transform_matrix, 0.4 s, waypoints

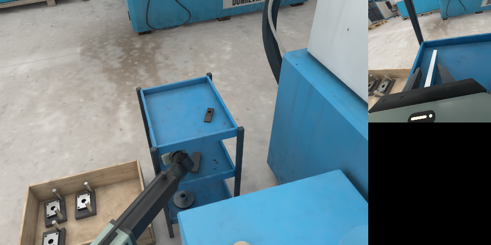R 189 -880 403, 74 -46 -50, -53 -85 0, 50. Camera -498 -77 1516, 43 -61 -67, -86 -51 -8
matrix: 0.423 -0.529 0.736 0.189 -0.260 -0.849 -0.460 -0.880 0.868 0.003 -0.497 0.403; gripper: 0.050

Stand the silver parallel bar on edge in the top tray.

matrix: 0.451 -0.529 0.719 0.189 -0.280 -0.849 -0.449 -0.880 0.848 0.001 -0.530 0.394; gripper: 0.010
